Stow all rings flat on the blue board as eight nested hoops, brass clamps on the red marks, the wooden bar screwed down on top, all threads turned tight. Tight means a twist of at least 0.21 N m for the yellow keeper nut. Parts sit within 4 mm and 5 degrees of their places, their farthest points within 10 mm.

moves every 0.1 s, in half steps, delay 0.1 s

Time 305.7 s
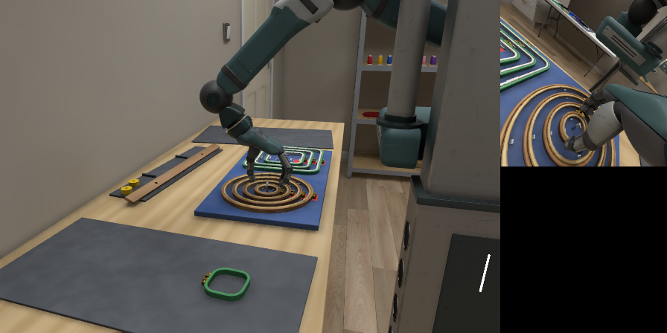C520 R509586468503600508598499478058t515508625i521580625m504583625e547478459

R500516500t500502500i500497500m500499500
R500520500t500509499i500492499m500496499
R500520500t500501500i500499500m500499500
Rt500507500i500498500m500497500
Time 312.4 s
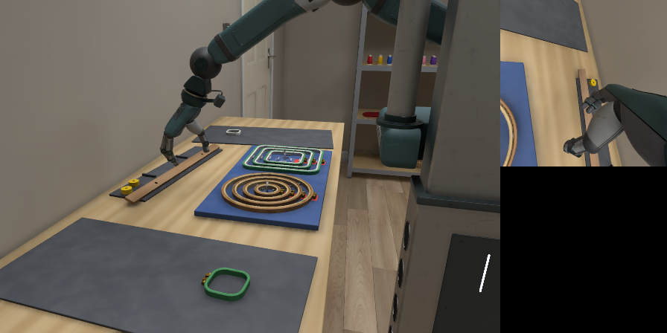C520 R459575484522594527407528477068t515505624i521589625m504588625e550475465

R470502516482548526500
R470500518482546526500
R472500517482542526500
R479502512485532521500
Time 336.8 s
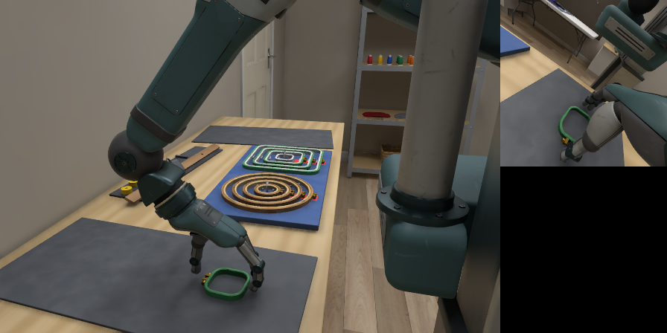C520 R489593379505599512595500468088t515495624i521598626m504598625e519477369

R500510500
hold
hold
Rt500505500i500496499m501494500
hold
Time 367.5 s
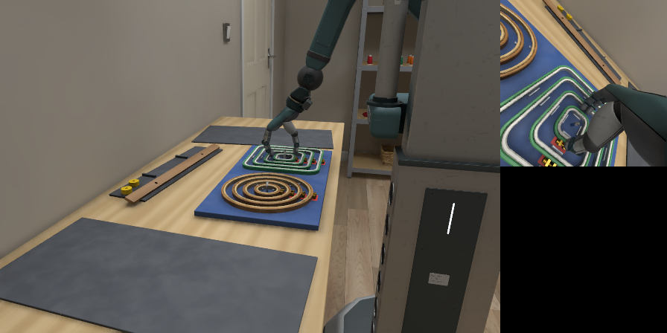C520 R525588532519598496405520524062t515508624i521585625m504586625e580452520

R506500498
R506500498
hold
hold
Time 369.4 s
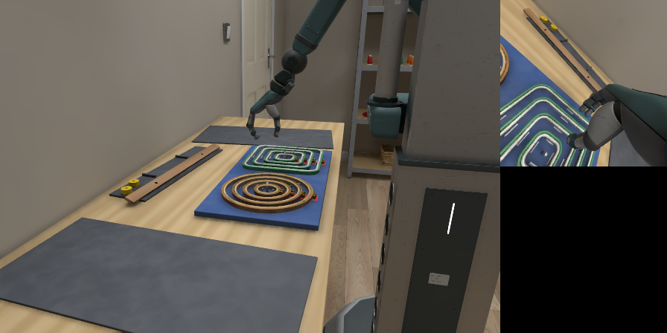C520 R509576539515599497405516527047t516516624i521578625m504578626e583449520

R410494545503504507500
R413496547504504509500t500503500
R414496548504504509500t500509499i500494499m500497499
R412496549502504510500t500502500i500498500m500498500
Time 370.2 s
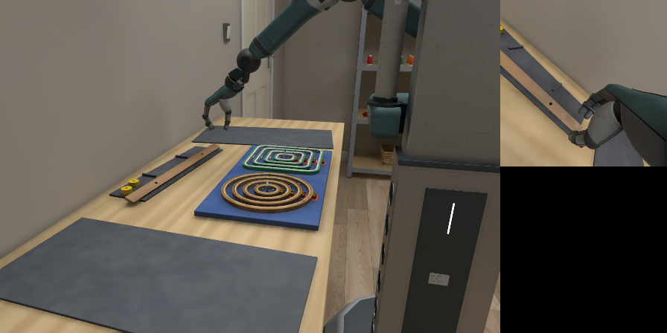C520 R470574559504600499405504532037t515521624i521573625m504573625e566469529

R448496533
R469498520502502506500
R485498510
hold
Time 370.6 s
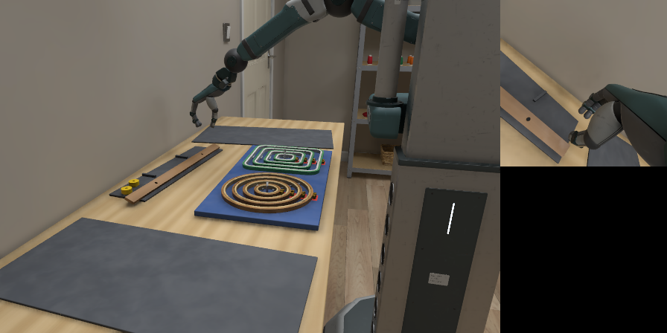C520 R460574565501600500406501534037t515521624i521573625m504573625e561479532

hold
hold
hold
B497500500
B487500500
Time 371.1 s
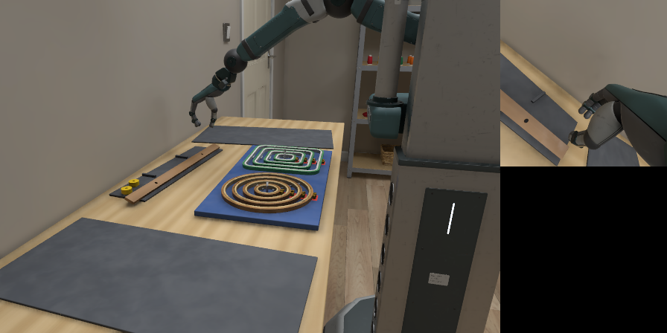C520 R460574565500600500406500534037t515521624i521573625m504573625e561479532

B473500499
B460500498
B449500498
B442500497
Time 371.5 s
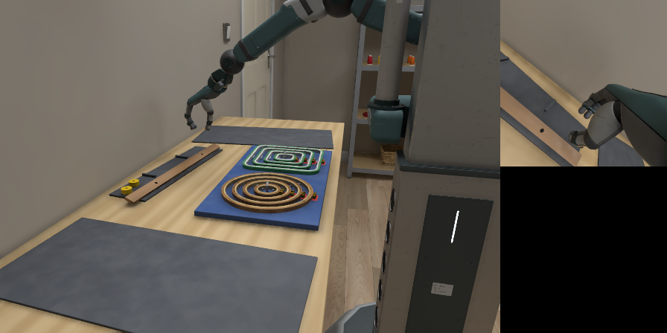C520 R457574553500600500406500534037t515521624i521573625m504573625e558479522

B439500497
B439500497
B442500498
B449500498
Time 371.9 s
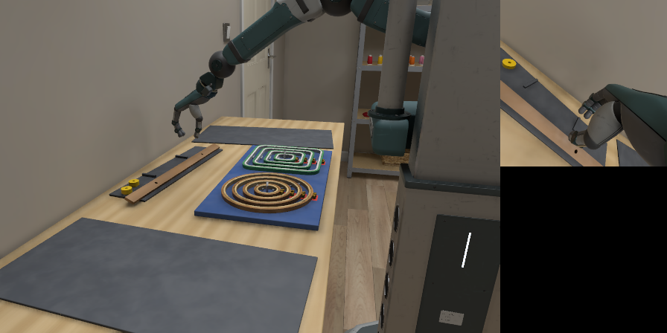C520 R451574529500600500406500535037t515521624i521573625m504573625e552479498

B460500498
B472500498
B486500499
hold
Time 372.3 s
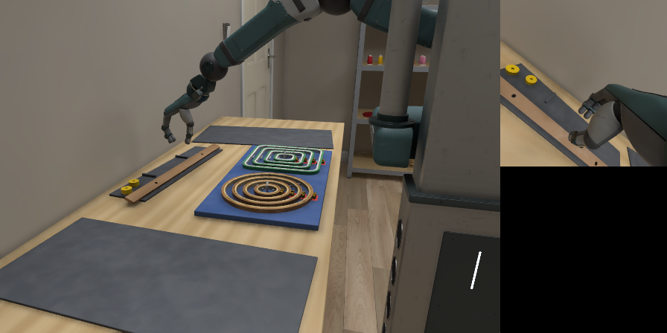C520 R447574515500600500407500536037t515521624i521573625m504573625e548479481

hold
hold
hold
hold
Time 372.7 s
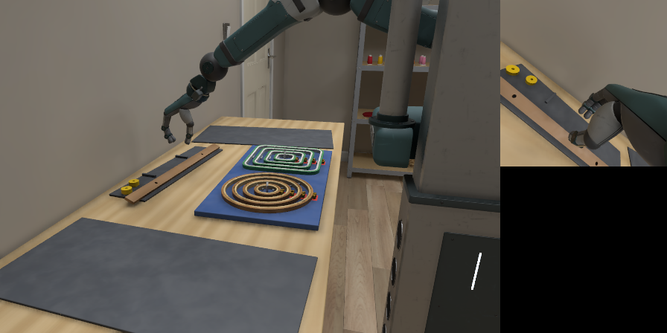C520 R447574515500600500407500536037t515521624i521573625m504573625e548479480

hold
hold
hold
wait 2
R501510497
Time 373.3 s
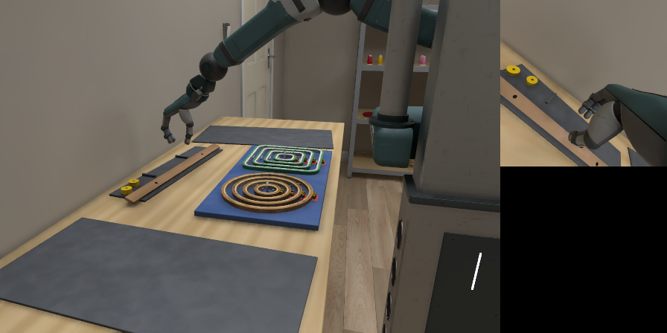C520 R447574515500600500407500536037t515521624i521573625m504573625e548479480

R500524496
R502544495
R502560493500500500500
R502558493
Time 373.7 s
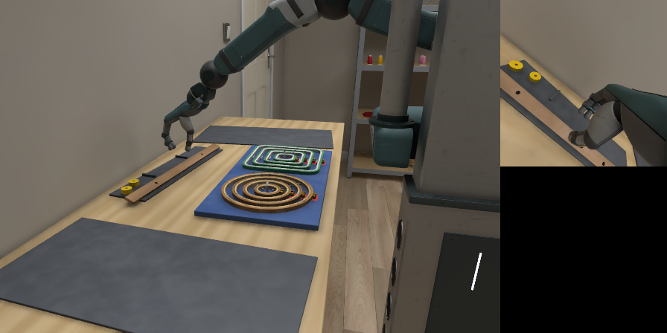C520 R447581514500600500406500535037t515521624i521573625m504573625e546482480

R500546496
R501538497
R504532499
R506520498
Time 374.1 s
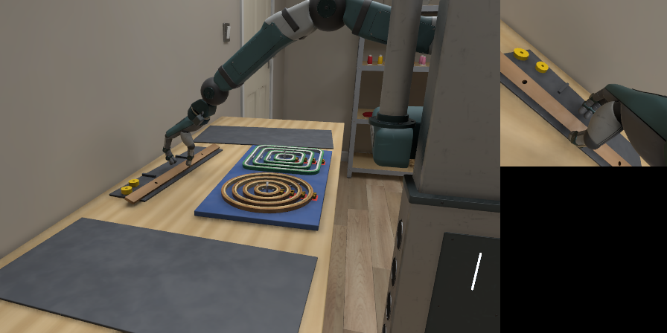C520 R447591513500600500406500535037t515521624i521573625m504573625e544488481

R511508496500500500500
R513502495
R513500495
R513500495
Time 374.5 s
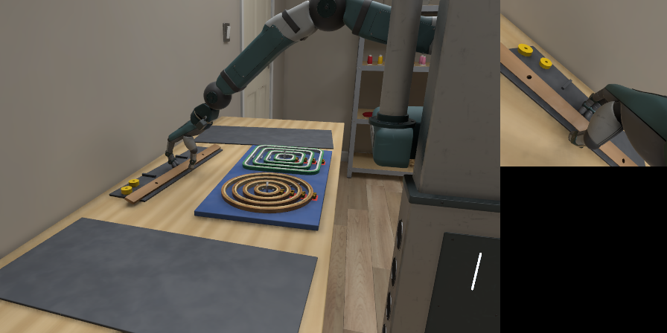C520 R449593512500600500406500535037t515521624i521573625m504573625e544488481

R511498496
hold
hold
hold
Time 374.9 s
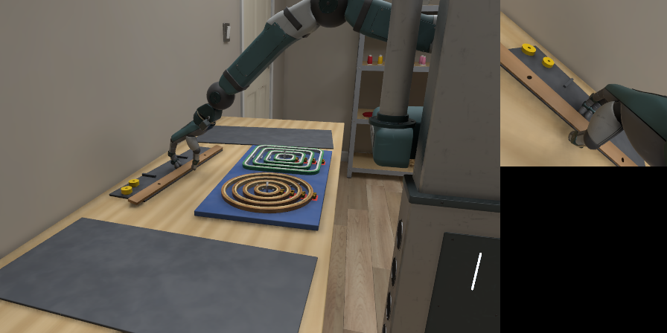C520 R451592512500600500406500535037t515521624i521573625m504573625e545486481

hold
hold
R500500500502500506500t500503500i500499500m500499500
R500502500505500513500t501508499i500496500m500498500
R500502500508500521500t500503500i500499500m500499500
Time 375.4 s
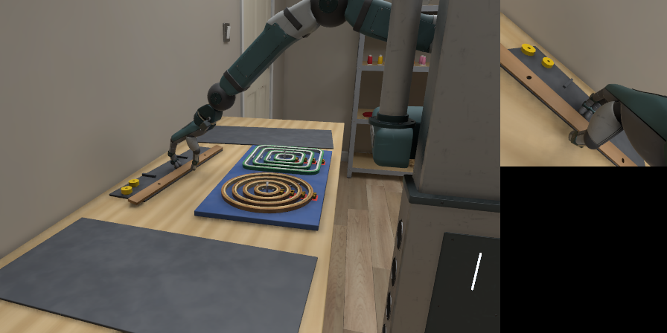C520 R451593512497600501406497535036t515522624i521572625m504573625e545486481

R500502500509500524500t500498500
R499502503509500524500
R499502503508500521500
R498504501505500513500
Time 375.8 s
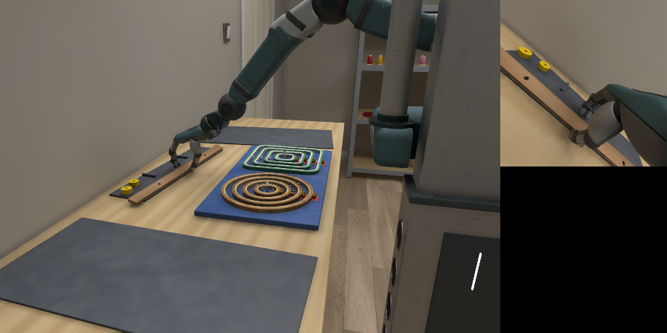C520 R450593512482598507408481535034t515523624i521572625m504572625e545484480

R498506501
R500506500
hold
hold
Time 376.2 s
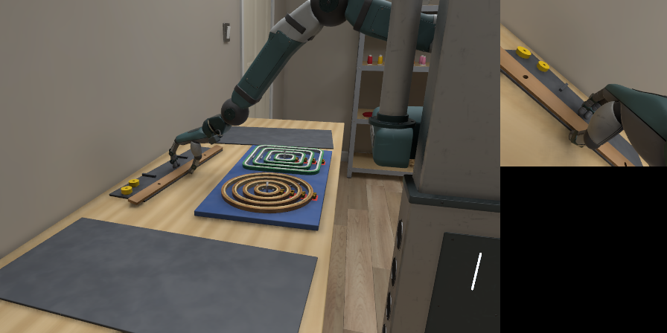C520 R450594512477597509409475534035t515522624i521572625m504572625e545485481

hold
Rt500504500i500496500m500495500
hold
Rt500504500i500496500m500495500
Rt500503500i500496500m500495500
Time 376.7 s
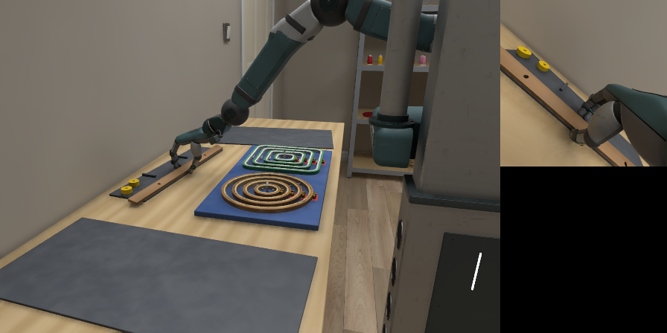C520 R450594512477597509409475534028t515525624i521568625m504568625e545485481

Rt500503500i500496500m500495500
Rt500503500i500496500m500495500
Rt500499500i500496500m500501500
Rt500501500i500499500m500499500
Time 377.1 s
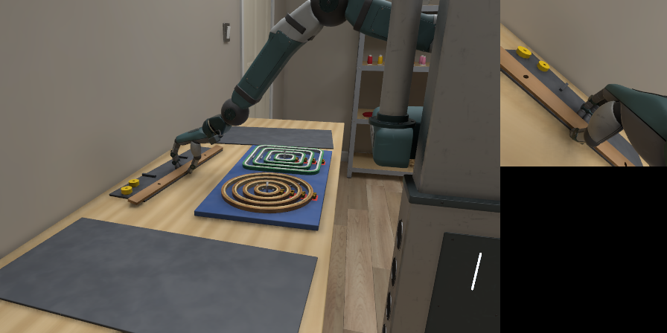C520 R450594512477597509409475534023t515526624i521564625m504564626e545485481

R500500500t501512497i500494498m500496498
Rt502523493i499488496m500492497
Rt503529490i499484494m500490496
Ri499484494
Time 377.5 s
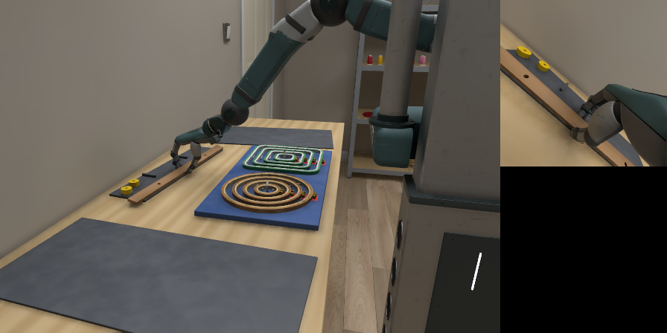C520 R450594512477597509409475534021t515528624i521563625m504563625e545485481

Ri499483493m501490496
Ri499483494
Rt502527490
hold
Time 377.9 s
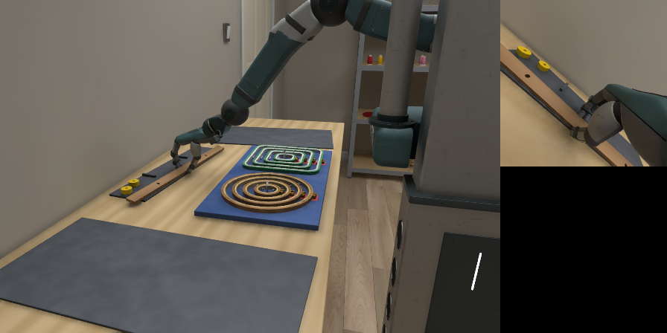C520 R450594512477597509409475534020t516528624i520563625m504563625e545485481

hold
R500490500
R500480500497500499500
R498472501494500490500
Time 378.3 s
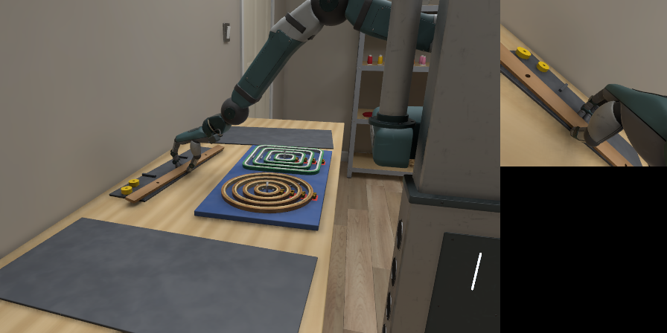C520 R449594512477597509409475534020t516528624i520563625m505563625e545485481

R496468501492500479500
R496466501490500474500
R500466500489500472500
R512474491492500479500
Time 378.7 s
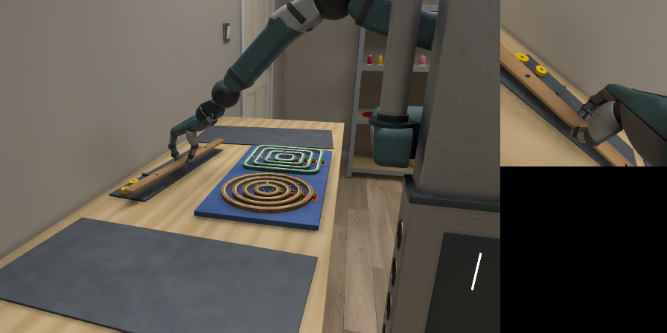C520 R449587512492600502407492536020t516528624i520563625m505563625e546482480

R526484479496498489500
R550492463
R567492452499496498500
R580492447500496500500
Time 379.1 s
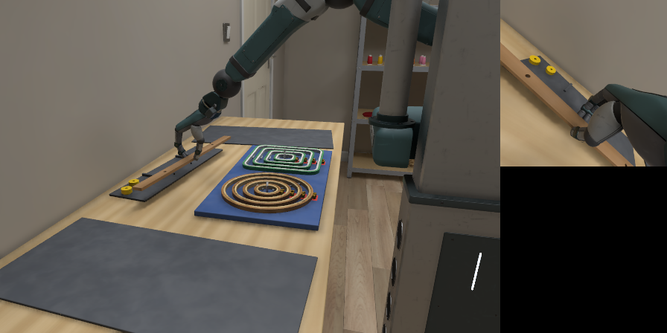C520 R457584507500600500406500535020t516528624i520563625m505563625e549476478

R586494445500496500500
R590494444499496498500
R588494445499496498500
R589494446499496498500
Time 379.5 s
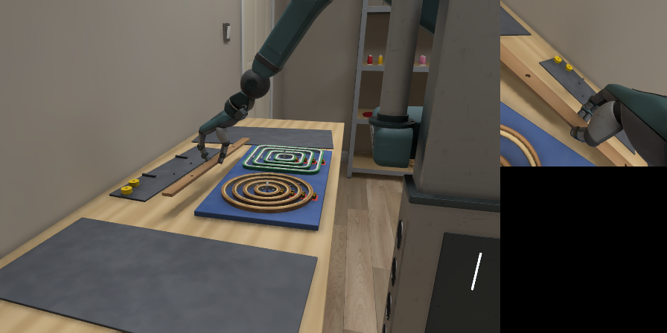C520 R476582495500600500405500532020t516528624i520563625m505563625e557463473

R591496448499496498500
R592496449500496500500
R590494450500496500500
R586494456499496498500
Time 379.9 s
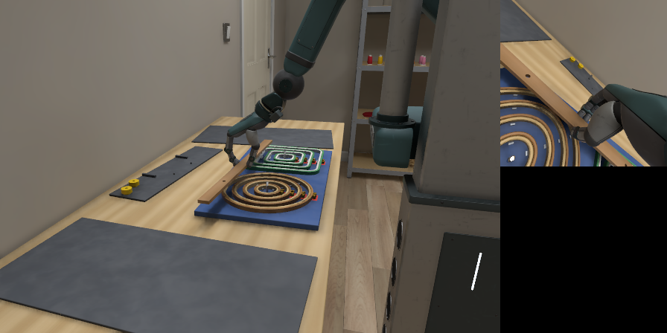C520 R496581485499600500404499529020t516528624i520563625m505563625e565453469

R577496461499496498500
R558498471
R534498483499498498500
R516498492
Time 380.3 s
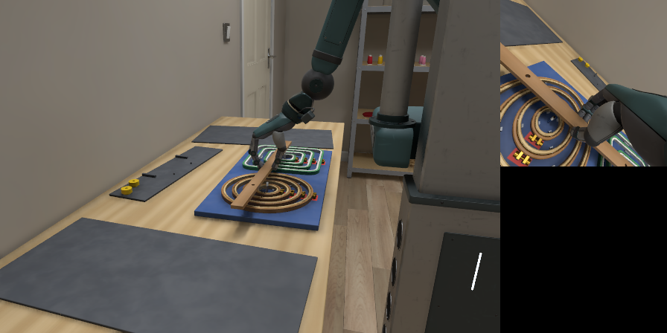C520 R510580478499600500404500527020t516528624i520563625m505563625e572447465

hold
hold
hold
hold
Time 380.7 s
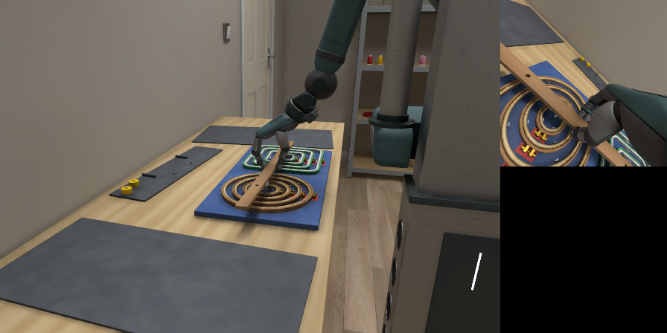C520 R512580477500600500403500526020t516528624i520563625m505563625e573446465

R500500500
hold
hold
R501500502t501527490m500490496
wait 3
B504500500
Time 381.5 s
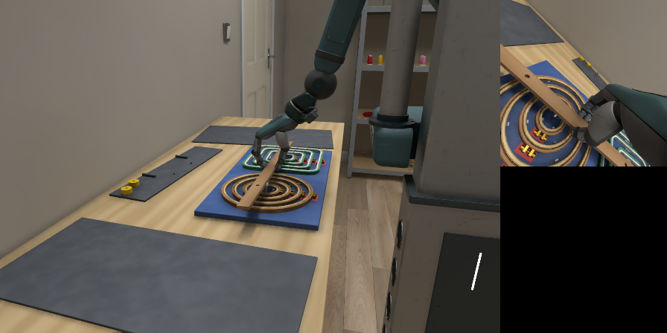C520 R512580477500600500404500526020t515528624i520563625m504563625e573446465

B516500501
B533500501
B546500502
B550500503
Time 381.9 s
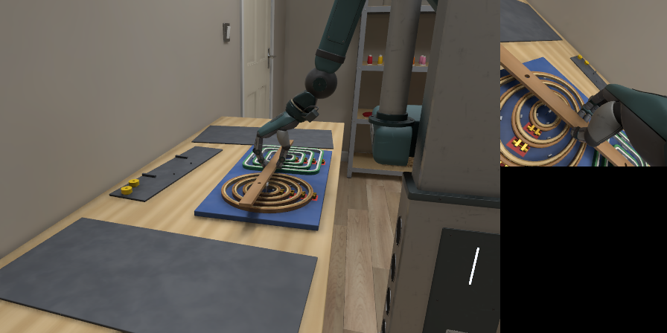C520 R513580483500600500403500526020t515528624i520563625m504563625e575446471

B546500503
B536500502
B520500501
hold
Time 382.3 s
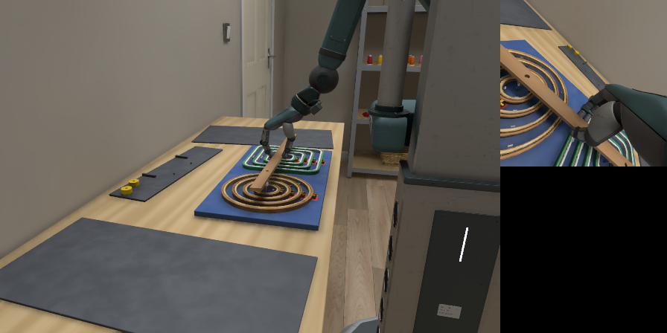C520 R518580502500600499403500526020t515528624i520563625m504563625e579446490

hold
hold
hold
hold
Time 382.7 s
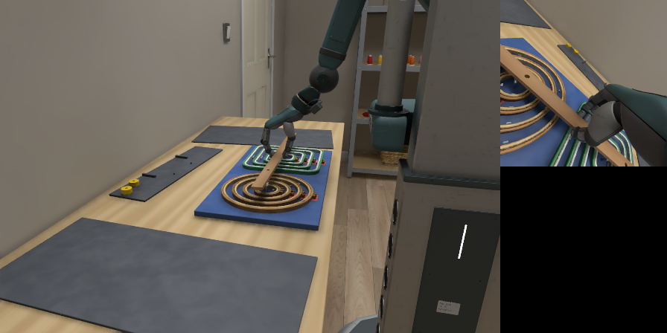C520 R518580503500600500403500525020t515528624i520563625m504563625e580446491

hold
hold
hold
hold
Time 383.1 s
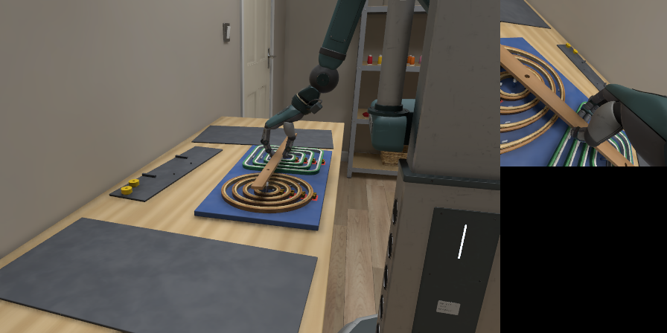C520 R518580503500600500403500526020t515528624i520563625m504563625e580446491

hold
hold
R497500493
R497504486498498501500
R495506481
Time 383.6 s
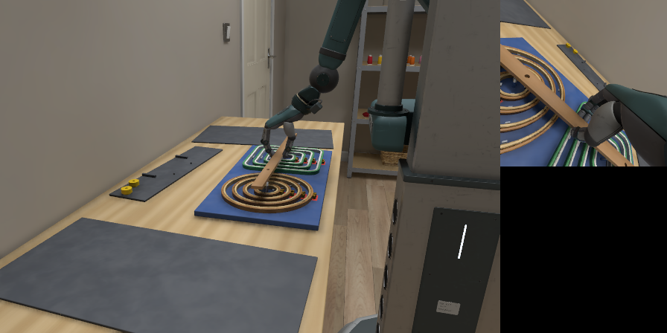C520 R518580503500600499403500526020t515528624i520563625m504563625e580446491

R494508479498496501500
R494510485
R498510494
R501506497
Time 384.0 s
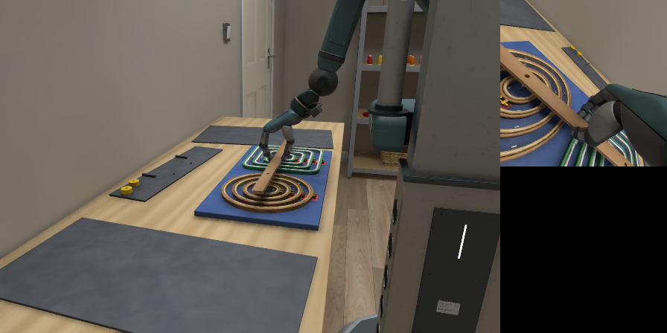C520 R517582499500600499403500523020t515528624i520563625m504563625e577448490

R502502499
hold
hold
hold
R500502500
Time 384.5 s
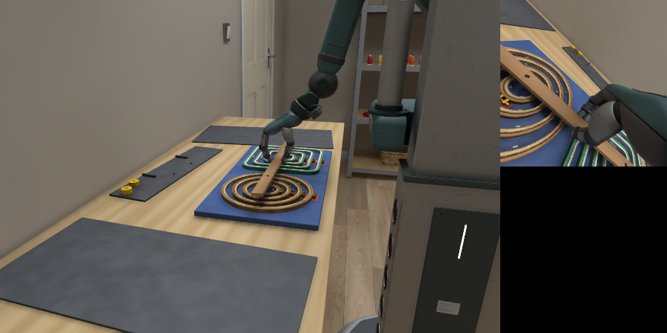C520 R517583499500600498403500523020t515528624i520563625m504563625e577448490

R499506498
R499508498
R500506500
R500506500
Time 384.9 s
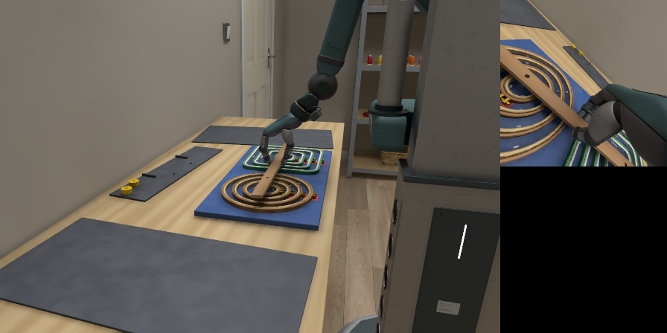C520 R517584499500600498403500523020t515528624i520563625m504563625e576449490

R500506500
hold
hold
hold
hold
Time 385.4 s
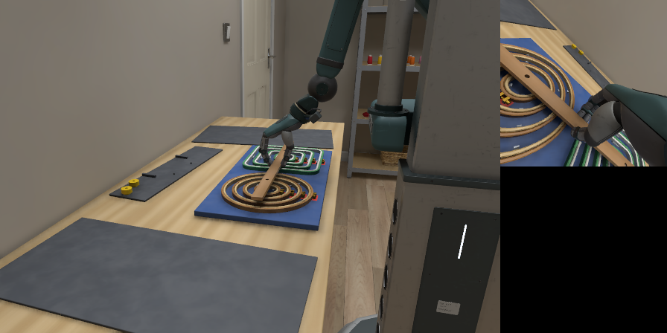C520 R517586499500600498403500523020t515528624i520563625m504563625e574450490

hold
R503504501
R503508501
R503512501
R500512500
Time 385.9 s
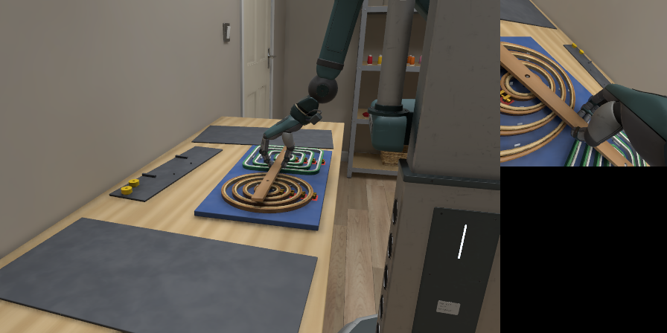C520 R517587499500600498403500523020t515528624i520563625m504563625e574450491

R500512500
R500512500
hold
hold
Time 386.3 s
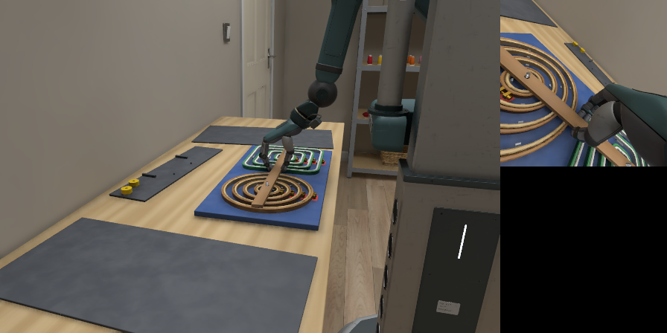C520 R517589499500600498403500523020t515528624i520563625m504563625e572452491

hold
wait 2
Rt500514496i501491497m500495498
R500502500t500499500i500499500m500499500
Rt500498500i500502500m500502500
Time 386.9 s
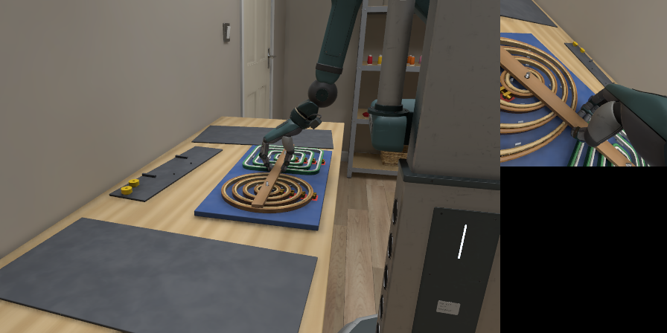C520 R517589499500600498403500523020t515528624i520563625m504563625e571452491

Rt500497500i499504500m500504500
R502500499t500494500i500508500m500509500
Ri500508500
Rt500497500i501505500
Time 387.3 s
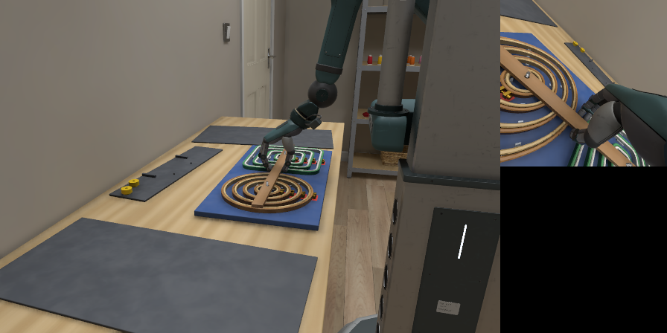C520 R517590499500600498403500523029t515524624i520568625m504568625e571453491

Rm500501500
R500492500t500501500
R500478500
R500462500
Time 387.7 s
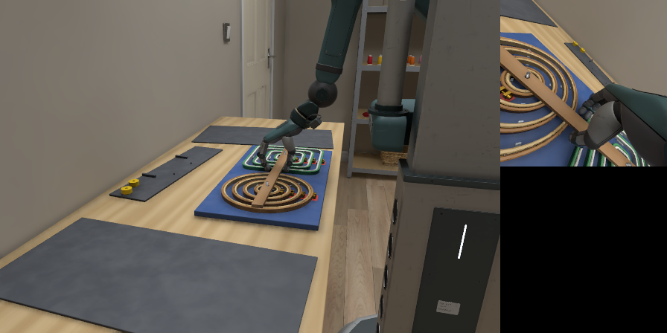C520 R517589499500600498403500523037t515521624i521573625m504573625e572452491

R500448500
R493452503t500499500i500501500m500501500
R479470506
R453486516500502500500
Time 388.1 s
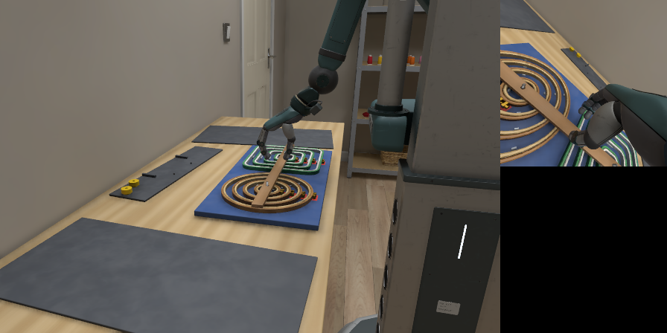C520 R517581499500600498403500523036t515521624i521573625m504572625e580446489

R427494526
R408496534
R400496536501502502500
R397496540501502502500
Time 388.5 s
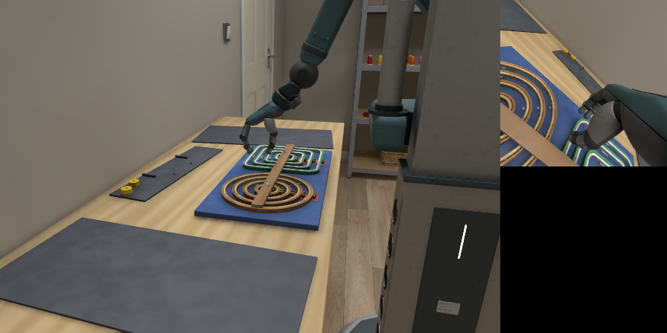C520 R502578504500600499403500524038t515521624i521574625m504573625e575449491

R397496540
R398496542500502500500
R399494543501502502500
R400494545501502502500
